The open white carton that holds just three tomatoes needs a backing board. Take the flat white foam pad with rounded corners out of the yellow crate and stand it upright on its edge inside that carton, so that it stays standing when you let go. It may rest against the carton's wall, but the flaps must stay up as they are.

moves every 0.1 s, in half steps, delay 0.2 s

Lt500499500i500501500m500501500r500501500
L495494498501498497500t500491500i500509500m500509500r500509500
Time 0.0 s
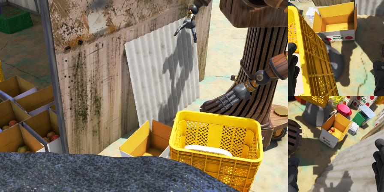C533 R566698756469557424409460508126t500425645i523574647m500574647r477574647e641602818 L597723585437575519557529577126t500576645i523426647m500426647r477426647e688614557

R501498497 L486484498500496491500t500488500i500512500m500512500r500512500
R502496495498500501500 L471472496499494483500t500489500i500511500m500511500r500511500
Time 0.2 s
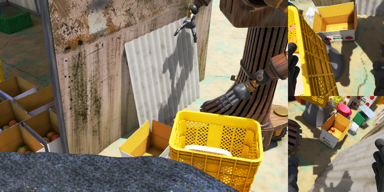C533 R566698756469557424409460508126t500425645i523574647m500574647r477574647e641603818 L597722585437576519557528577126t500574645i523428647m500428647r477428647e687614556

R501496493 L455460490500490476500t500491500i500511500m500511500r500511500
R499496489497500499500 L440458482500488471500t500493500i500510500m500510500r500510500
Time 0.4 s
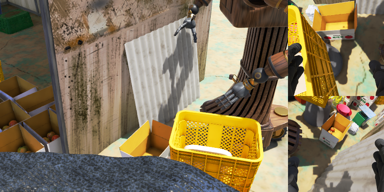C533 R567698755468557424409460508126t500425645i523574647m500574647r477574647e641602818 L594719585442579517557525578110t500565645i523437647m500437647r477437647e683612551

R500494487496500500500 L430464469499486470500t500494500i500504500m500504500r500504500
R501492484495502503500 L426474451499486470500t500494500i500504500m500504500r500504500
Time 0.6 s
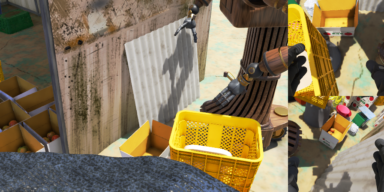C533 R567697754469556423409460508126t500425645i523574647m500574647r477574647e641603818 L588715583450585515555518581101t500561646i523443647m500443647r477443647e671608540

R503490483495502503500 L425484436500486471500t500501500
R504490480494500501500 L431492425500486476500t500493501i500507500m500507500r500507500
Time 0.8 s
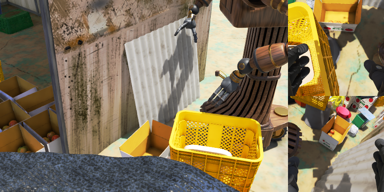C533 R567697752468554422409459510126t500425645i523574647m500574647r477574647e642604817 L580712577460591512553512584096t500558646i523445647m500445647r477445647e655603532

R505488478494500501500 L439496418502486481500t500498499i500501500m500501500r500501500
R506486475493502503500 L447498412504486485500t500495500i500502500m500502500r500502500
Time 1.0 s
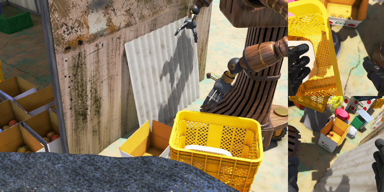C533 R567696750467552421409459511126t500425645i523574647m500574647r477574647e643604817 L572711569469594510549507587093t500558646i523447647m500447647r477447647e645600528

R505486473492502502500 L453498407505488487500t500487499i500505500m500505500r500505500
R505488473492500502500 L461498404506490490500t500500499i500498500m500498500r500498500
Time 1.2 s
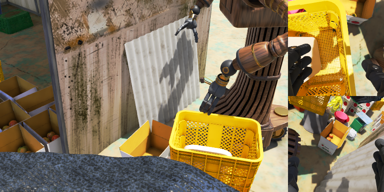C533 R568694747466550420410459512126t500425645i523574647m500574647r477574647e644605817 L566711559474596510545503589089t500555646i523449647m500449647r477449647e640598527

R503486474493500503500 L467496403508488494500
R504486476495502503500 L475492401511488495500
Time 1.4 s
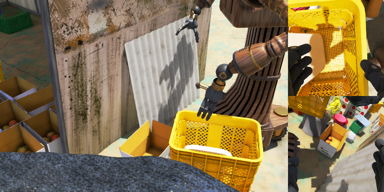C533 R568693744466547419410459514126t500425645i523574647m500574647r477574647e646606816 L561711548478597512541499591081t500549646i523451647m500451647r477451647e637597527

R504488480494502501500 L480490399512490497500
R503490483494500501500 L487486398511490499500
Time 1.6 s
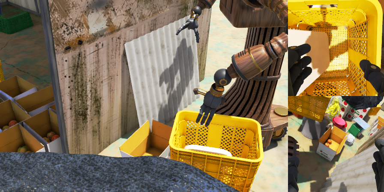C533 R568691741465545418411458515126t500425645i523574647m500574647r477574647e647607815 L559710537479597515537494593088t500553645i523448647m500448647r477448647e636597526

R504492485496500502500 L495480401511490504500
R503494488496500502500 L499476405511490504500
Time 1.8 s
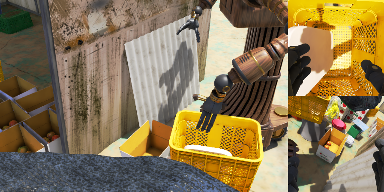C533 R569690739465543417411458516126t500425645i523574647m500574647r477574647e648608814 L557708525479596518533489594089t500554645i523447647m500447647r477447647e635598527

R502494490496500500500 L502476412511492504500
R501496493 L506480433509494505500
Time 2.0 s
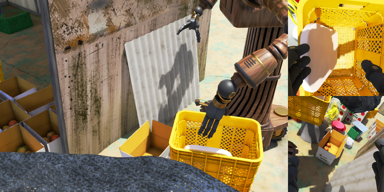C533 R569689738464542416411458517126t500425645i523574647m500574647r477574647e649609814 L557705515477595521530486594090t500554645i523447647m500447647r477447647e634598526

R500496496 L505486455504494505500
L502494477
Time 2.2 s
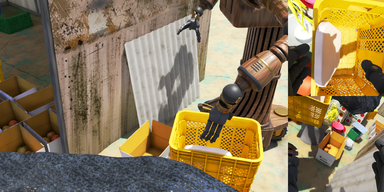C533 R569689737464541416411458518126t500425645i523574647m500574647r477574647e650610813 L558703507474593525528483594090t500554645i523447647m500447647r477447647e634600527

L501498493
L500500500500500500500
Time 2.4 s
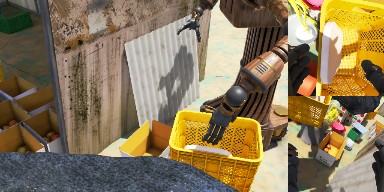C533 R569688737464541416411458518126t500425645i523574647m500574647r477574647e649609814 L558702504473593525527482595090t500554645i523447647m500447647r477447647e634600527

R502500499
hold
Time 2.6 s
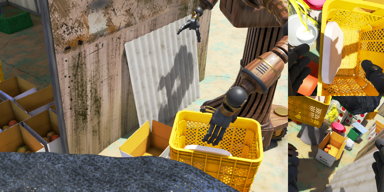C533 R569688737464541416411458518126t500425645i523574647m500574647r477574647e649609814 L558702504473593525527482595090t500554645i523447647m500447647r477447647e634600527

Lt500498501
L501508497t500494501i500504500m500504500r500504500
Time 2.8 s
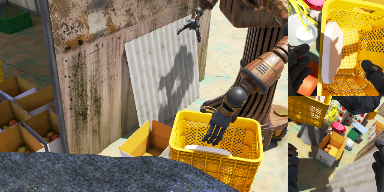C533 R569689737464541416411458518126t500425645i523574647m500574647r477574647e650610814 L558702504473593525527482595090t500554645i523447647m500447647r477447647e634600527

L498524496t500494500
L497544499t500496500
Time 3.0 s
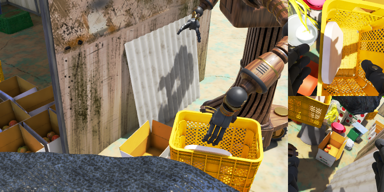C533 R569689737464541416411458518126t500425645i523574647m500574647r477574647e650610814 L558703503473593525527483595088t500553645i523447647m500447647r477447647e634602527

L497560499i500504500m500504500r500504500
L496560502i500504500m500504500r500504500
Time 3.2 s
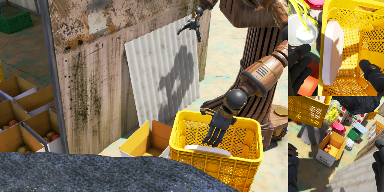C533 R569689737464541416411458518126t500425645i523574647m500574647r477574647e650610814 L558708503473593525527482595082t500549645i523450647m500450647r477450647e635611530

L498550505t500504500i500504500m500504500r500504500
L500536504i500504500m500504500r500504500
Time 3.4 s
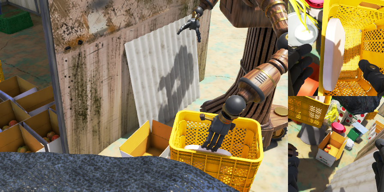C533 R569688737464541416411458517126t500425645i523574647m500574647r477574647e650610814 L557715503473593525527482595080t500549645i523452647m500452647r477452647e633620534

L503524505i500504500m500504500r500504500
L503514505i500504500m500504500r500504500
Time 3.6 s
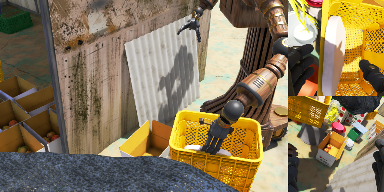C533 R569689737464541416411458517126t500425645i523574647m500574647r477574647e650610814 L557719504473593525527482595080t500551645i523454647m500454647r477454647e632624537

L503508507i500505500m500505500r500505500
L502502508i500505500m500505500r500505500
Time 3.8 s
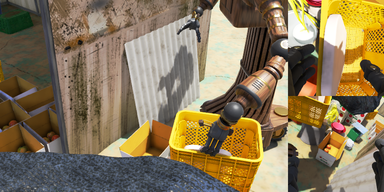C533 R569689737464541416411458517126t500425645i523574647m500574647r477574647e650610814 L557721505473593525527482595079t500553645i523457647m500457647r477457647e632626537

L503500510i500505500m500505500r500505500
L503498512i500505500m500505500r500505500
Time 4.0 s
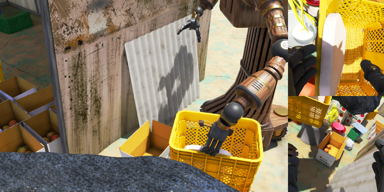C533 R569689737464541416411458518126t500425645i523574647m500574647r477574647e650610814 L558721506473593525527482595076t500553645i523459647m500459647r477459647e632626537

L505496515i500505500m500505500r500505500
L508500521i500505500m500505500r500505500
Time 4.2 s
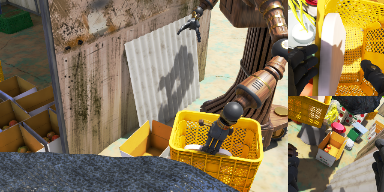C533 R569689737464541416411458518126t500425645i523574647m500574647r477574647e650610814 L558721507473593525527483595074t500553645i523462647m500462647r477462647e634625537

L508504525i500505500m500505500r500505500
L508508527i500505500m500505500r500505500
